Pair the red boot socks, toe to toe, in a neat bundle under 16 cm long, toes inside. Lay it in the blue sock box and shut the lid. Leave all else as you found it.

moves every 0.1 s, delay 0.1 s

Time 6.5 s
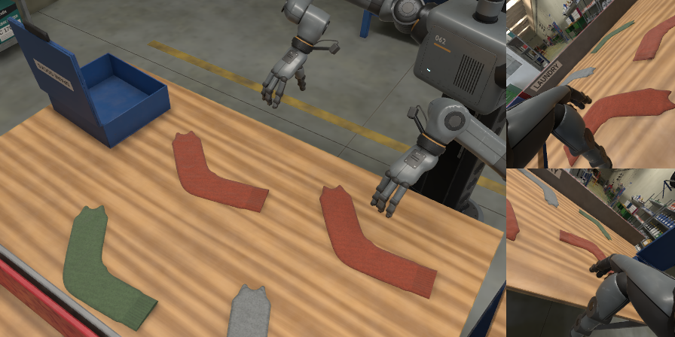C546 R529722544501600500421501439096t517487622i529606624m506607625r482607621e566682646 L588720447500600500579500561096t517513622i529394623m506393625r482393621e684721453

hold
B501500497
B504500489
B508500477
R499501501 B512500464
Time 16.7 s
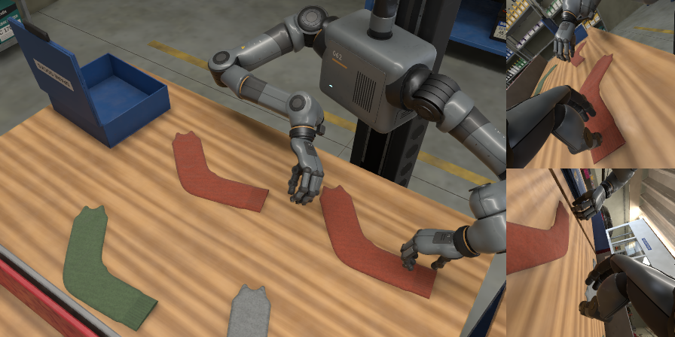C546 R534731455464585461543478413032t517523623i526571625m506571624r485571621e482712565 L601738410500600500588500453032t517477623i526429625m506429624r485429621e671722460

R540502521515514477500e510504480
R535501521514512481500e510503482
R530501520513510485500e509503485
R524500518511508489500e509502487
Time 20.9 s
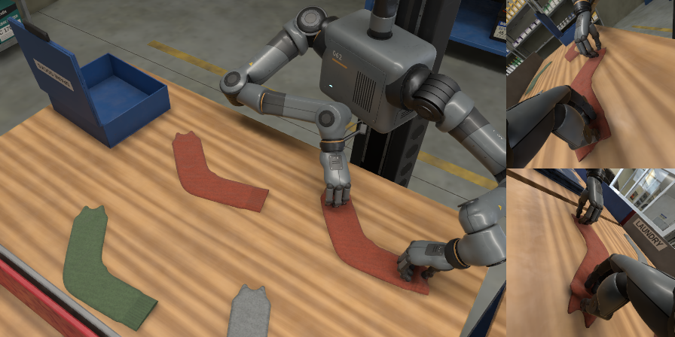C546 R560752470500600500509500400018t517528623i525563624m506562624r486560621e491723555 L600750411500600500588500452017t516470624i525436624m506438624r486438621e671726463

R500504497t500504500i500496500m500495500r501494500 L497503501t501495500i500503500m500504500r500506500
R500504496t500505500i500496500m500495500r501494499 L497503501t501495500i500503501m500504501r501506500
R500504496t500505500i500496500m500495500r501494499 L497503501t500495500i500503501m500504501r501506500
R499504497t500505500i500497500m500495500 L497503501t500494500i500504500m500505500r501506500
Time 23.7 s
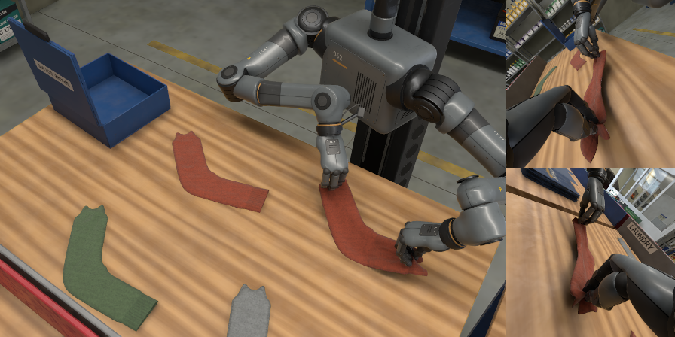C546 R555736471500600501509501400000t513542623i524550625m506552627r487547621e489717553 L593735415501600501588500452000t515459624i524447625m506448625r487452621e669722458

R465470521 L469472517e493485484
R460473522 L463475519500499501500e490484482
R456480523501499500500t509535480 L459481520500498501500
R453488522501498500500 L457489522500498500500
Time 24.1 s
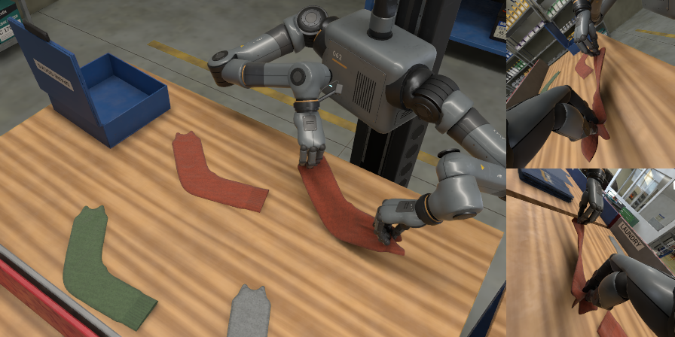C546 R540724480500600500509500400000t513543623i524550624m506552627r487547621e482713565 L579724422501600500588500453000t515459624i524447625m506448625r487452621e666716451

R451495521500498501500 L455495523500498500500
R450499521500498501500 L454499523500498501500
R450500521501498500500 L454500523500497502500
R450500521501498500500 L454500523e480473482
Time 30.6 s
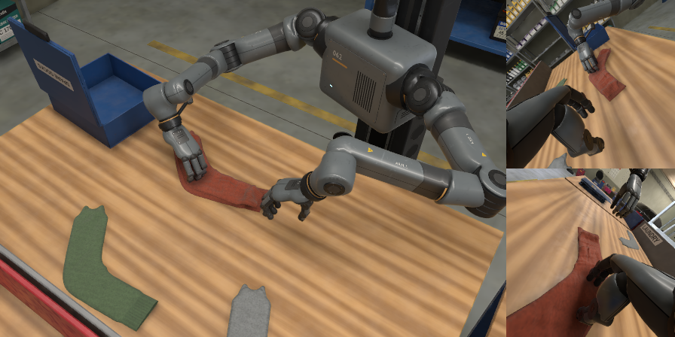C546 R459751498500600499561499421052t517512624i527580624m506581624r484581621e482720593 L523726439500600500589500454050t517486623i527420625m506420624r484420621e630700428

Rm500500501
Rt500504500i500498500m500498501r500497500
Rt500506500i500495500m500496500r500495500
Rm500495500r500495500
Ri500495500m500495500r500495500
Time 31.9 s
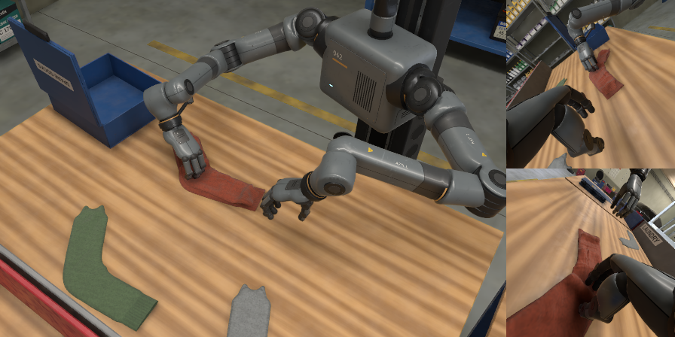C546 R459751498500600499561499421033t516520624i526569625m506569625r486566621e482720592 L523726439500600500589500454050t517486623i527420625m506420624r484420621e630700428

Rt500506500i500495500m500495500r500495500
Rt500507500i500495500m500495500r500495500
Rt500507499i499494500m500495500r500495500
Rt500508499i499494500m500495500r500495500
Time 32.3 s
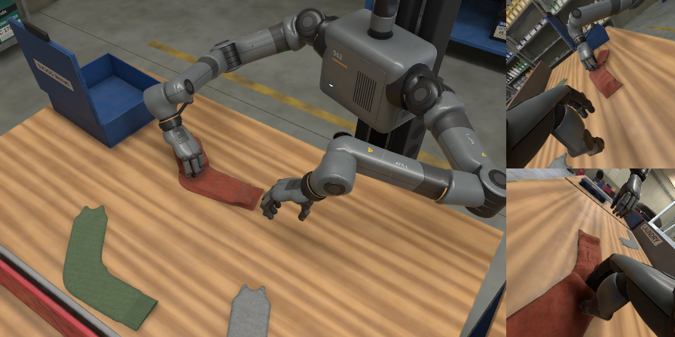C546 R459751498500600499561500421021t516526624i525563625m506562624r486559621e482720593 L523726439500600500589500454050t517486623i527420625m506420624r484420621e630700428

Rt501507499i499494499m500495500r500494500
Ri499493500m500495500r501494500
Rt501505500m500495500r501494500
Rt500505500i499494500m500495500r500495500
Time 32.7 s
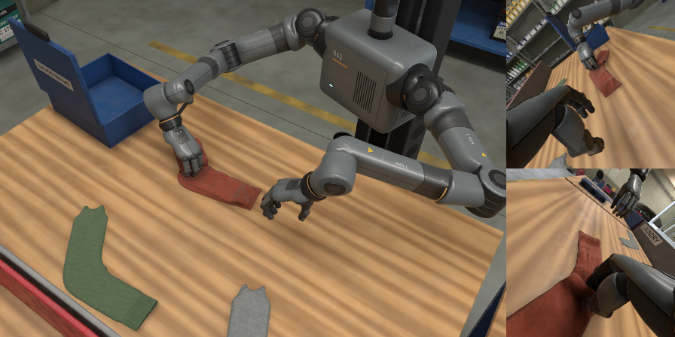C546 R459751498500600499561499421010t516531624i524557625m506557624r487553621e482720592 L523726439500600500589500454050t517486623i527420625m506420624r484420621e630700428

Rt500506500i499492499m500495500
Rt501502499i499492498m500495500
Ri500496499m500494500
Rt501511497i500494498m500497498
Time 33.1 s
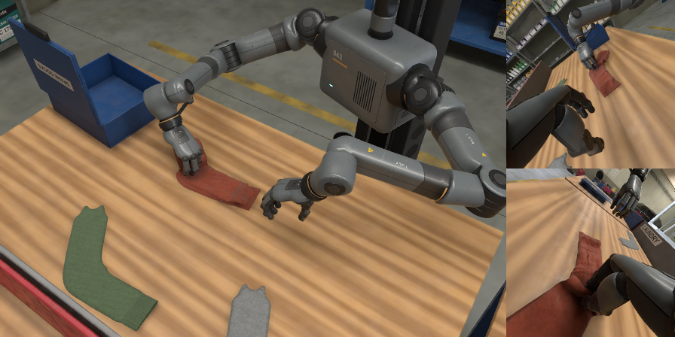C546 R459751498500600499561499421005t516531625i524552625m506553625r487548622e482720592 L523726439500600500589500454050t517486623i527420625m506420624r484420621e630700428

Rt503527492i499487495m500495497
Rt505539483i498479490m500492494
Rt507542480i498477489m500489494
Ri498477488
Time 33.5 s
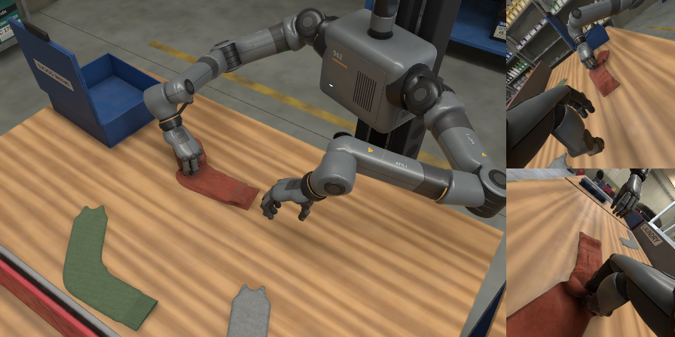C546 R459751498500600499561500421002t515533624i524550625m506553625r487548621e482720593 L523726439500600500589500454050t517486623i527420625m506420624r484420621e630700428

hold
Rt507542480m500487494
Ri498476488
Rt507541479
Ri498475487
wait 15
R500494500
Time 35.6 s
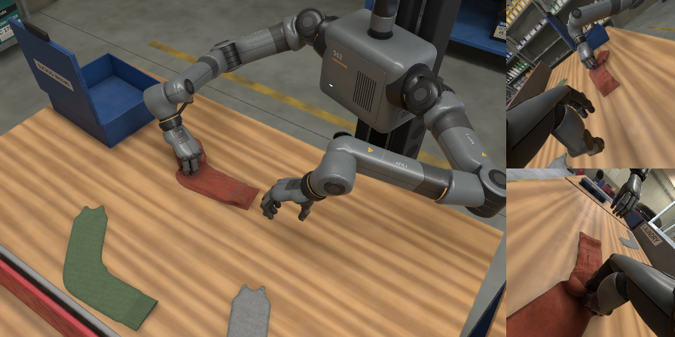C546 R459751498500600499561499421002t516533624i524551625m506553625r487548621e482720593 L523726439500600500589500454050t517486623i527420625m506420624r484420621e630700428

R500482500500500500500
R500470501498500503500t507541479m500486493
R501462502497500505500
R501455503495500507500e495484509
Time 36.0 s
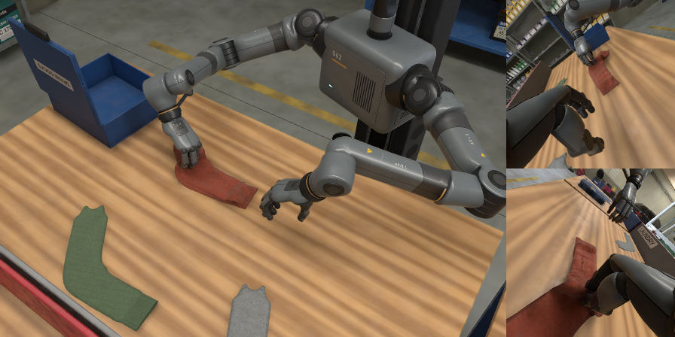C546 R459742498497600498561500421002t516534624i524551625m506553626r487548621e481718593 L523726439500600500589500454050t517486623i527420625m506420624r484420621e630700428

R500451503493500509500e495482511
R499450503492500510500
R500450503492500510500
R500450503493500510500
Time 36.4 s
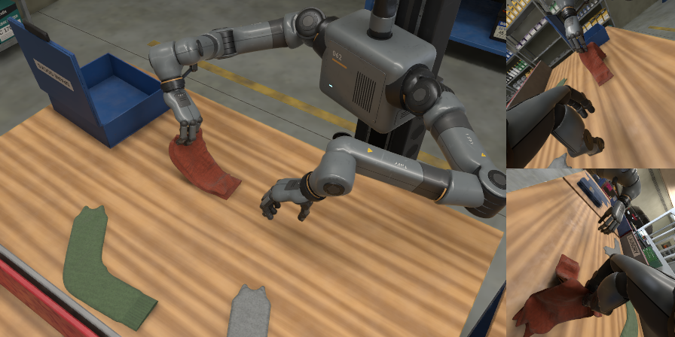C546 R459720499483598487561500420002t516534624i524551625m506553626r487548621e479711597 L523726439500600500589500454050t517486623i527420625m506420624r484420621e630700428

R500451503493500510500
R500451503492500510500
R500454503493500509500
R500463502494500507500
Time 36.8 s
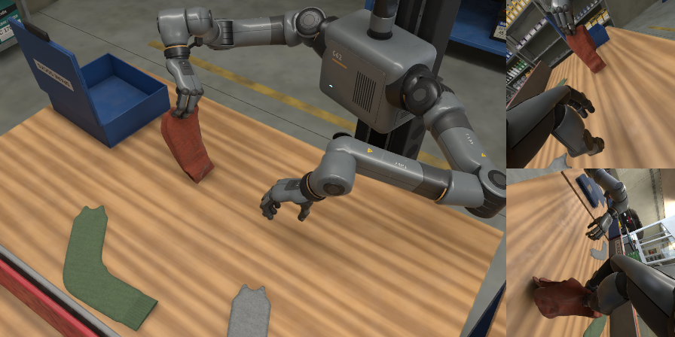C546 R458698500469592476560500420002t516534624i524551625m506553626r487548621e478704599 L523726439500600500589500454050t517486623i527420625m506420624r484420621e630700428

R500474501496500506500
R499487501498500503500
hold
R500500500
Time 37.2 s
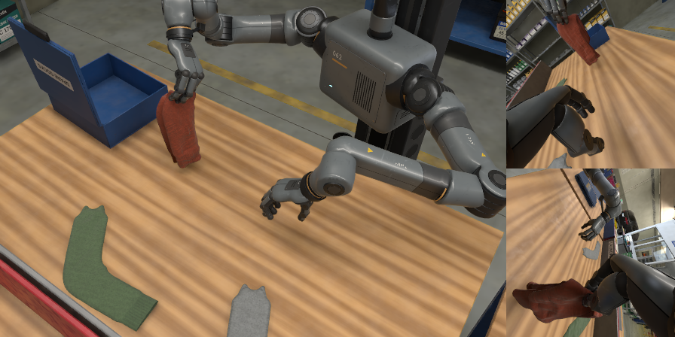C546 R458689501463588472560500420002t516534624i524551625m506553626r487548621e477700599 L523726439500600500589500454050t517486623i527420625m506420624r484420621e630700428

hold
hold
hold
hold
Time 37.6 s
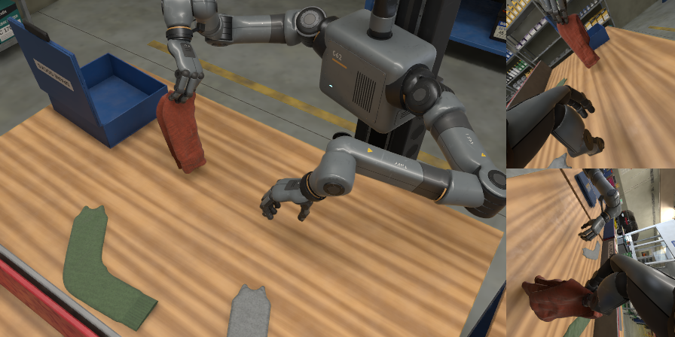C546 R458689501463588472560500420002t516534624i524551625m506553626r487548621e477700599 L523726439500600500589500454050t517486623i527420625m506420624r484420621e630700428

hold
hold
hold
R506507492
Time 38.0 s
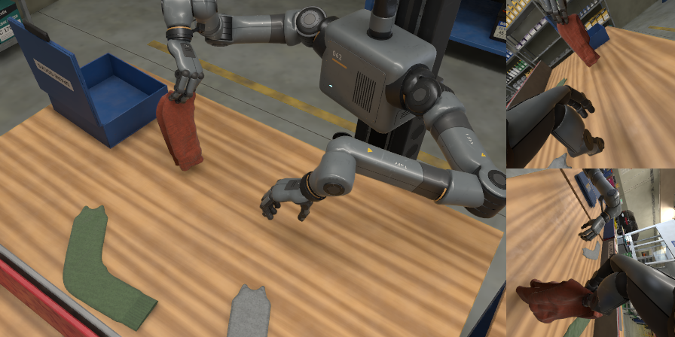C546 R458689501463589472560500420002t516534624i524551625m506553626r487548621e477700599 L523726439500600500589500454050t517486623i527420625m506420624r484420621e630700428

R513515484
R517521478
R520524474
R522526473
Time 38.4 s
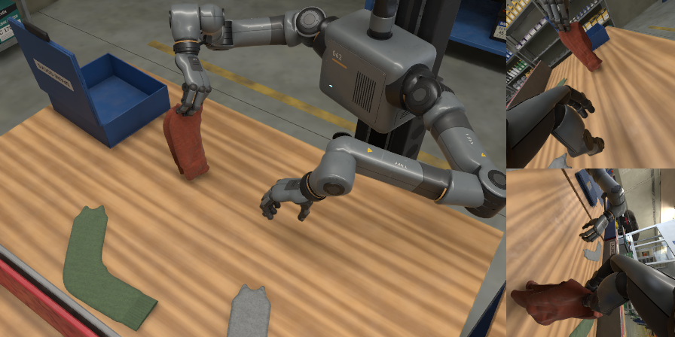C546 R463696493463589472560500420002t516534624i524551625m506553626r487548621e477702596 L523726439500600500589500454050t517486623i527420625m506420624r484420621e630700428

R522526473
R520527474
R519528475
R519530476
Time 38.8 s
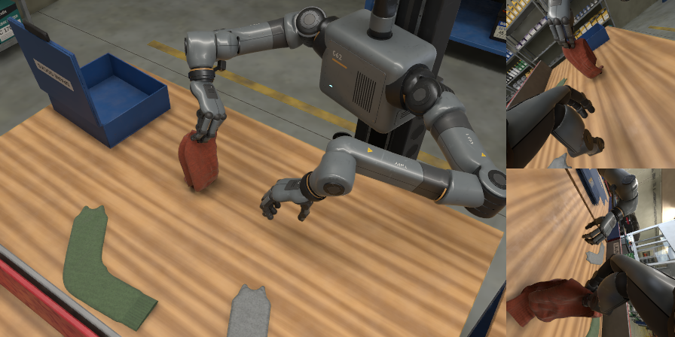C546 R472708481463589472560500420002t516533624i524551625m506553626r487548621e478708590 L523726439500600500589500454050t517486623i527420625m506420624r484420621e630700428

R518532477
R518532478
R517531479500501500500
R509527487501504497500
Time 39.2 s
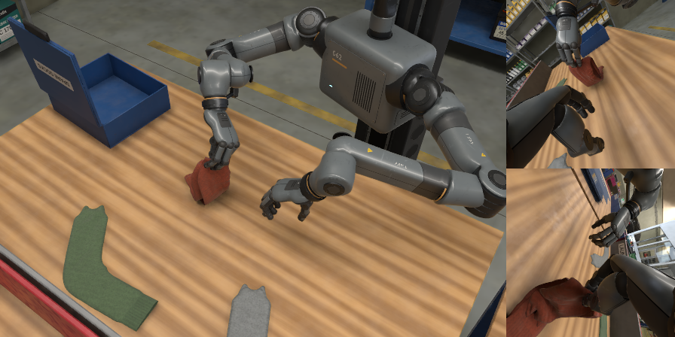C546 R480722471463589473560500420002t516533624i524551625m506553626r487548621e479714584 L523726439500600500589500454050t517486623i527420625m506420624r484420621e630700428

R500522497503507493500
R493517505504509490500
R489513510505511489500
R487512512505511489500
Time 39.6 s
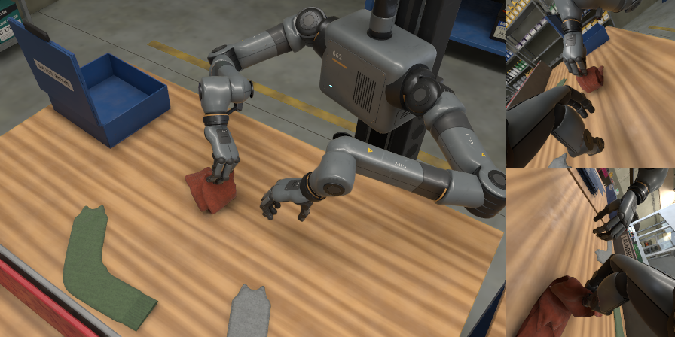C546 R480731470471594481551498414002t515533624i524551625m506553626r487548621e481718582 L523726439500600500589500454050t517486623i527420625m506420624r484420621e630700428

R487512512505511489500
R487513513505510489500
R487514513505510490500
R487515514505510490500
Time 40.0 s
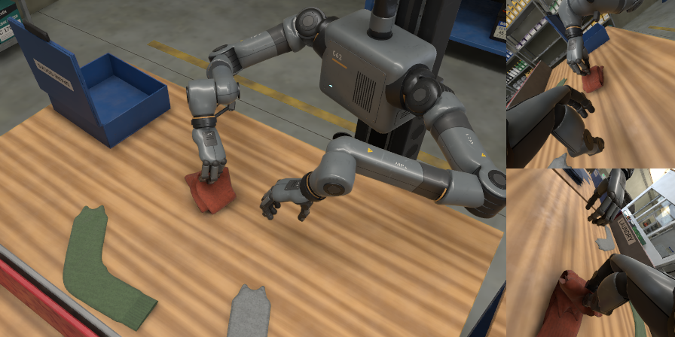C546 R475737476485599492536497407002t515533624i524551625m506553626r487548621e482719585 L523726439500600500589500454050t517486623i527420625m506420624r484420621e630700428

R487514514505509490500
R488512512504508492500
R491509509503506494500t507540481i498476488m500487493
R496505505t505528489i499487494m500495496r499507501
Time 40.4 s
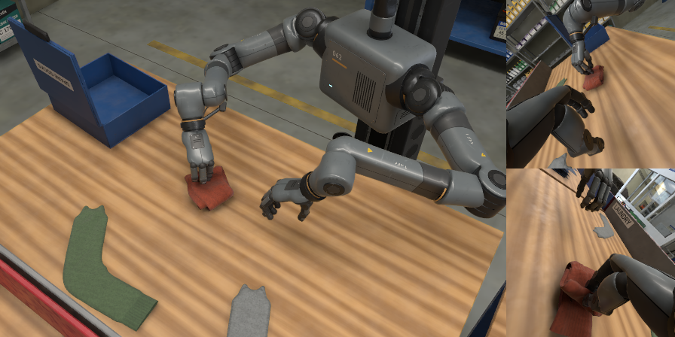C546 R470743482498600499523500403002t515533624i524550625m506553626r487548621e482721588 L523726439500600500589500454050t517486623i527420625m506420624r484420621e630700428

R499501501501501499500t503502498i501510500m500512499r498521502
R500498500t502484499i502525500m500519499r497529501
Rt502479500i502526499m500517499r498519499
R500498500t501481500i502520499m500515500r499507498
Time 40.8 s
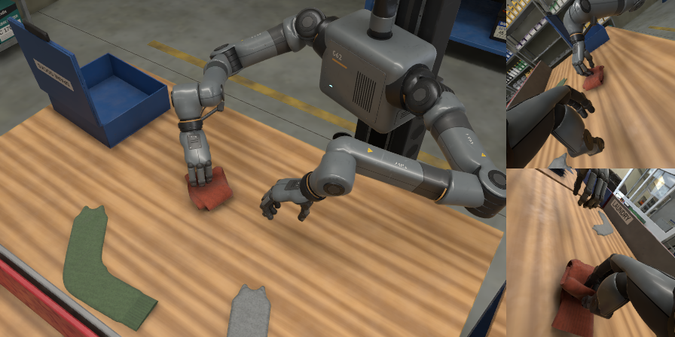C546 R469743483500600500521500402024t516527623i525567625m506568624r485572623e482721589 L523726439500600500589500454050t517486623i527420625m506420624r484420621e630700428

R500498500t500493500i501507499m500508500r500504498
R500498500i500501500
R500496500
R500486500
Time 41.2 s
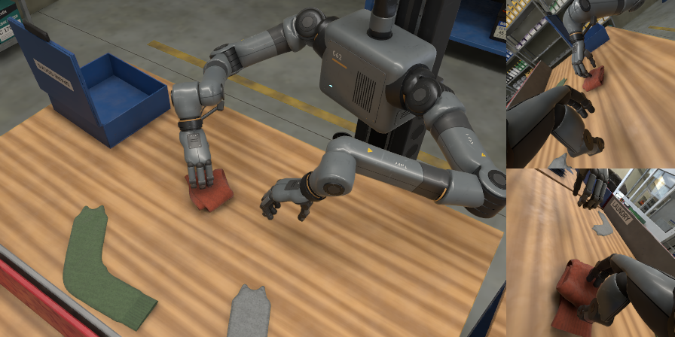C546 R469742483500600501521500402047t517515623i526579624m506578624r485578621e482721589 L523726439500600500589500454050t517486623i527420625m506420624r484420621e630700428

R501476499499501500500t500498500i500502500m500503500r500503500
R502476498499507500500t500492500i501508500m500508500r499508500
R502482498500513500500t500487500i501513500m500513500r499513500
R502489498500516500500t500484500i501516500m500516500r499515500
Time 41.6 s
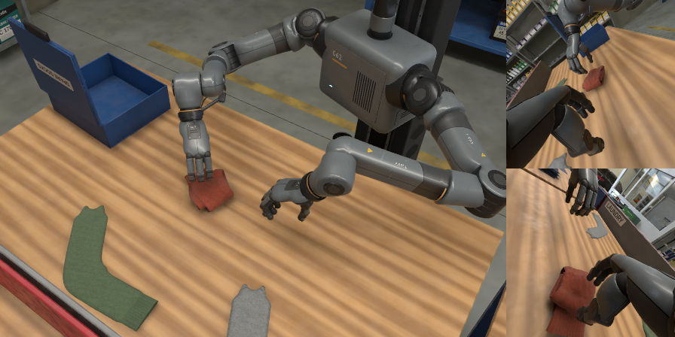C546 R470734482500600500514500401057t517510623i527584625m506584624r484584621e481718588 L523726439500600500589500454050t517486623i527420625m506420624r484420621e630700428

R503495497500517500500t500483500i502516500m500517500r498517500e499497503
R503499497500518500500t500485498i501514499m500515500r499515500
R503499497500518501500
R503499497500518500500
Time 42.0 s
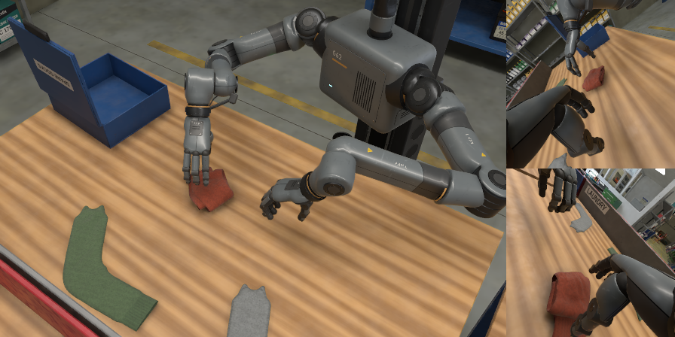C546 R471732481500600500484500401096t516489622i529605624m506606625r482606621e481717589 L523726439500600500589500454050t517486623i527420625m506420624r484420621e630700428

R503498496500517500500
R503498497500517500500r500501500
R503498497500518500500
R503499497500518500500
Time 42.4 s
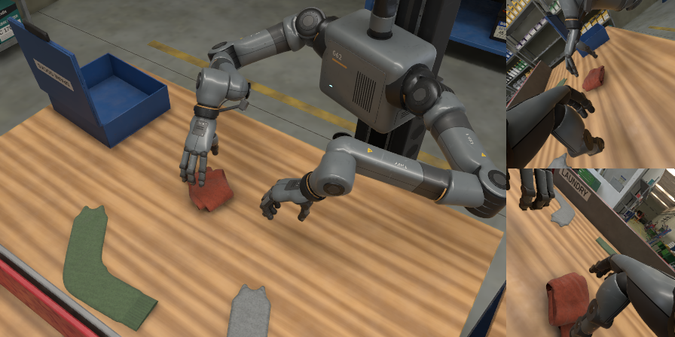C546 R472731480500600500462500408096t516488622i529605624m506606625r482607621e481718587 L523726439500600500589500454050t517486623i527420625m506420624r484420621e630700428

R503499497500518501500
R503498497500518501500
R503498497500517500500
R503499497500517500500
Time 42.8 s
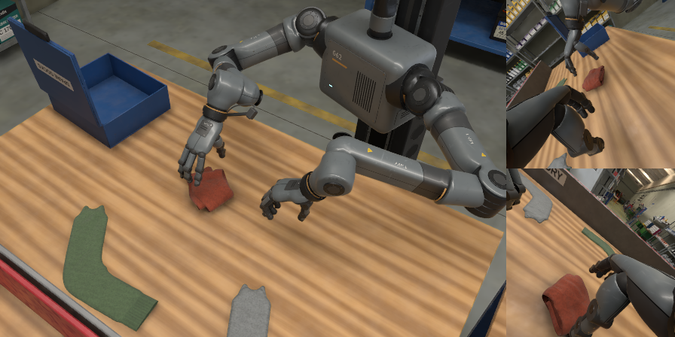C546 R473730478500600500438500422096t516488622i529605624m506607625r482607621e481719582 L523726439500600500589500454050t517486623i527420625m506420624r484420621e630700428

R503498497500517500500
R503499497500513500500
R502499498500509500500
R500499500500505500500
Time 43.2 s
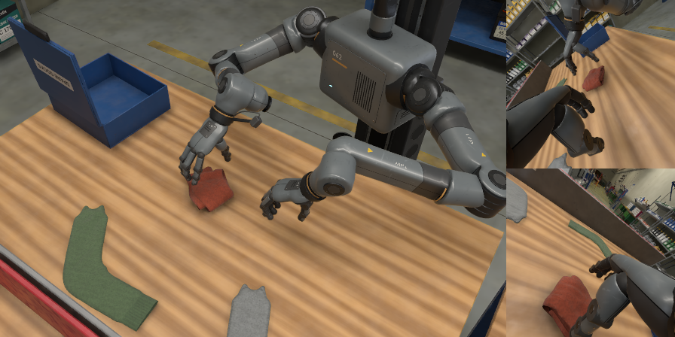C546 R475730477500600500422500437096t516488622i529605624m506607625r482607621e482719576 L523726439500600500589500454050t517486623i527420625m506420624r484420621e630700428

R500500500
hold
hold
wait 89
R500500501500496500500t500509502i500498501m500498500r500498500
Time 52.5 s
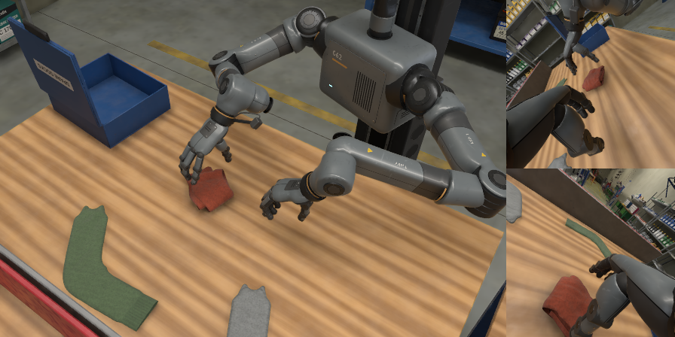C546 R474730477500600500420500439096t516488622i529605624m506607625r482607621e482719575 L523726439500600500589500454050t517486623i527420625m506420624r484420621e630700428

R499500503500490500500t500515502i499492501m500492500r501492500
R498500504500486500500t500517501i499489500m500488500r501488500
R498501505500483500500t500513500i499489500m500488500r501488500
R498501505500482500500t500506500i499490500m500488500r501488500
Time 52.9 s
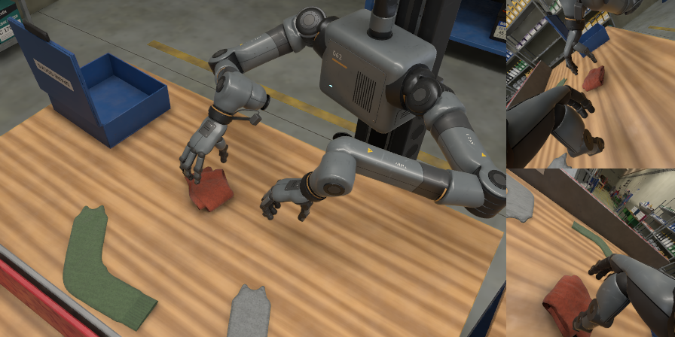C546 R474730478500600500429500430079t517502624i528596625m506599624r483599621e482719579 L523726439500600500589500454050t517486623i527420625m506420624r484420621e630700428

R498501505500481500500t500506500i499489500m500488500r501488500
R498501505500481500500t500509500i500498500m500499500r500494500
R498501506500482500500t501520498i500495500m500499500r500498500
R498501506500482500500t501500500i500498500m500496500r500497500
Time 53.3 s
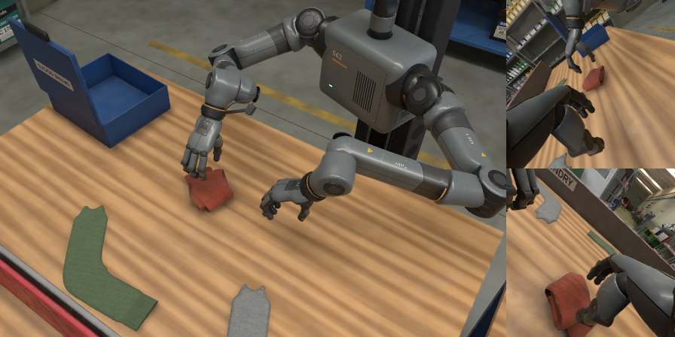C546 R473730480500600500452500412057t517511623i527584625m506586625r484585621e481719585 L523726439500600500589500454050t517486623i527420625m506420624r484420621e630700428

R498501505500481500500t501506499i499493499m500494499
R498501505500481499500t500491501i500499500m500496500
R498500505500482499500i500501500
R499501505500482500500
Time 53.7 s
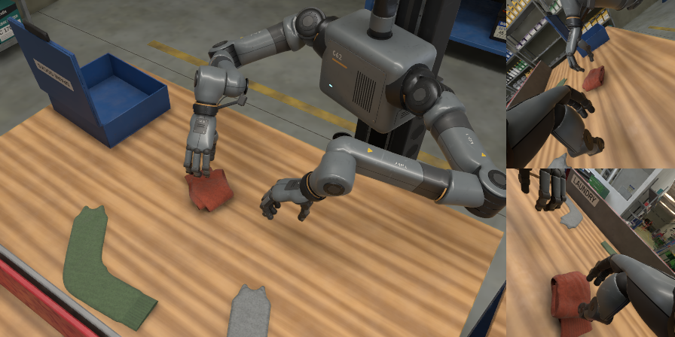C546 R473731482500600500478500402046t518518623i527580625m506582624r484582621e481718589 L523726439500600500589500454050t517486623i527420625m506420624r484420621e630700428

R498501505501481500500
R498501505501481500500
R498501505500482500500
R498501505500482500500
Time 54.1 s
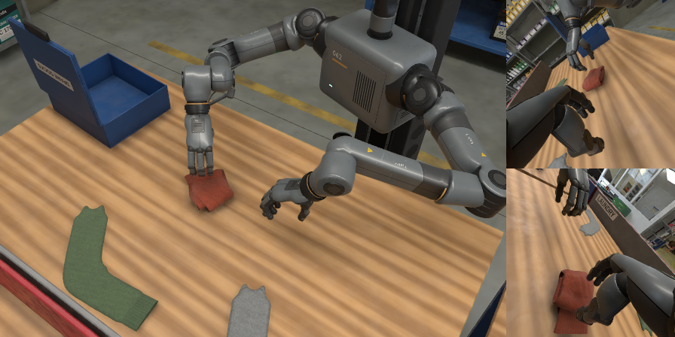C546 R472731484500600500507500400053t517512624i527582625m506582625r484582621e481717590 L523726439500600500589500454050t517486623i527420625m506420624r484420621e630700428

R498501505500481500500
R498501505500481500500
R498501505500481500500
R499500505501482500500
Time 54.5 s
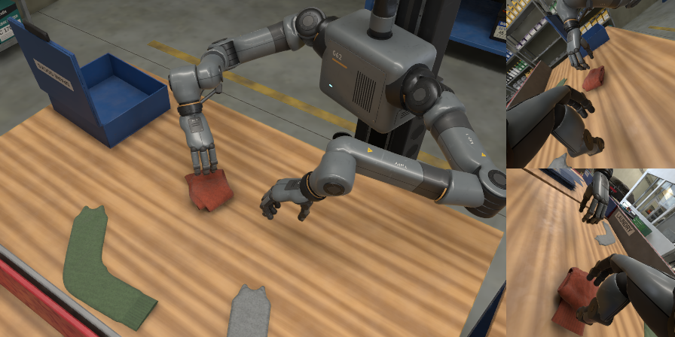C546 R471732487499600500538500407053t517512624i527582625m506582625r484582621e480716589 L523726439500600500589500454050t517486623i527420625m506420624r484420621e630700428

R499500505501483499500
R499500503500485499500
R499501502500489500500
hold
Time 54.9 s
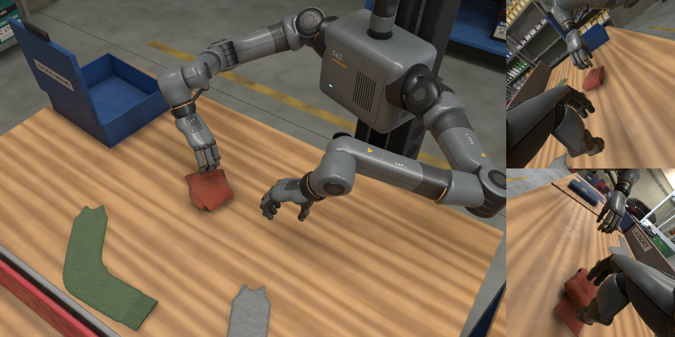C546 R470732488500600500559500419053t517512624i527582625m506582625r484582621e480715585 L523726439500600500589500454050t517486623i527420625m506420624r484420621e630700428

R500500501500499500500
hold
hold
R501502500500504500500t500503500i500497500m500497500r500497500
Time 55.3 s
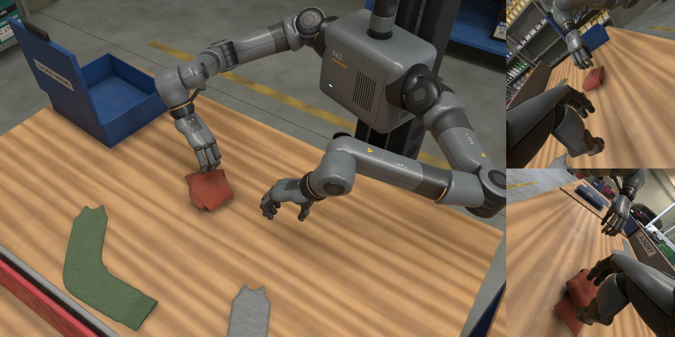C546 R470732489500600500561500421053t517512624i527582625m506582625r484582621e480714585 L523726439500600500589500454050t517486623i527420625m506420624r484420621e630700428

R502505499500507500500t500505500i500495500m500495500r500495500
R503508499500510500500m500495500r500495500
R503510499500513500500t500504500m500499500
R503510499500514500500t500514498i499492499m500496499
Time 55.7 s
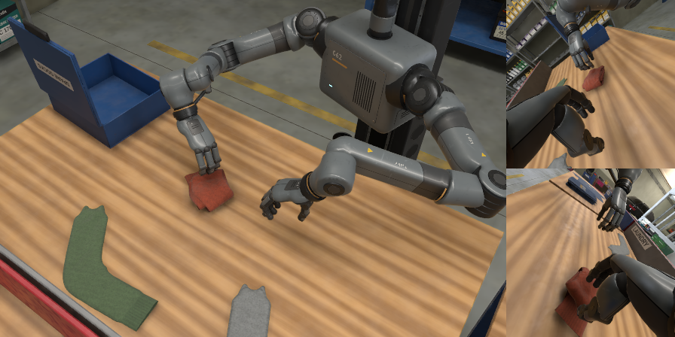C546 R471735488500600500551500414045t517516624i526577625m506577625r485577621e480716587 L523726439500600500589500454050t517486623i527420625m506420624r484420621e630700428

R503510499500513500500t500502500i500498500m500499500
R502512499500510500500t500497500i500501500e501503509
R502514499500507500500e501502507
R501515500e503506504
